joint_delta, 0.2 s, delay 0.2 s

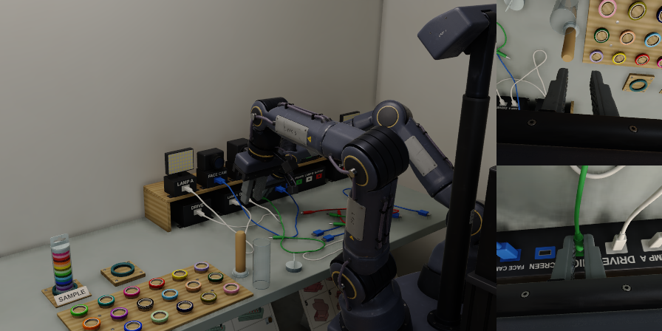R joints -18 55 2 67 -51 38 49, 701 -40 851, 58 0 -81, 0 100 0, 9. L joints -1 -18 4 107 -20 74 4, 338 290 1047, 31 -1 -95, 1 100 0, 25. Torso joints 397. Base. Camera -702 1105 1593, 74 -58 -34, -61 -79 0

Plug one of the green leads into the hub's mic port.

R507517508467507510480491 L500501500499500500500500 B500500500
